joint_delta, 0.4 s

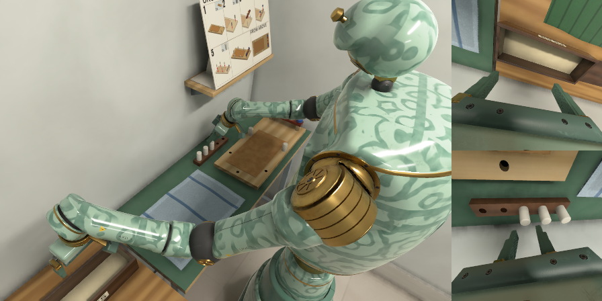R joints 31 33 -41 83 50 -67 41, 556 -261 86, 52 9 -85, -17 99 0, 37. L joints 38 5 28 81 40 -126 16, 530 418 180, 26 -1 -97, 0 100 -1, 110. Torso joints 448. Base. Camera 67 578 882, 33 -67 -67, -87 -49 6

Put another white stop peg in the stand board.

R491477489437468567465500
